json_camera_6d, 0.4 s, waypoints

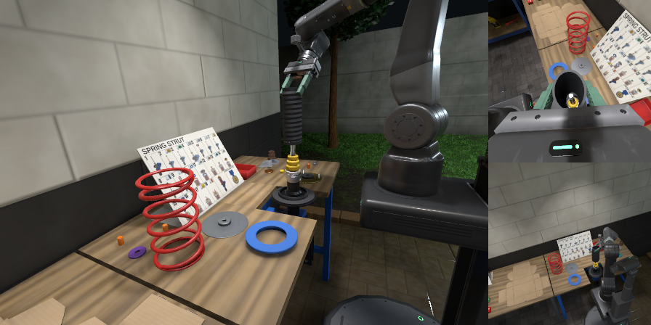R 157 -234 765, -44 86 -24, -70 -16 70, 58. Base. Camera 418, -8 -95 -30
{"arm": {"position": [0.157, -0.234, 0.765], "rotation": [-0.565, -0.477, -0.673, -0.696, -0.163, 0.699], "gripper": 0.058}, "base": [0.000, 0.000, 0.000]}

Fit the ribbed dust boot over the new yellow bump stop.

{"arm": {"position": [0.159, -0.209, 0.774], "rotation": [-0.567, -0.475, -0.673, -0.695, -0.163, 0.700], "gripper": 0.055}, "base": [0.000, 0.000, 0.000]}
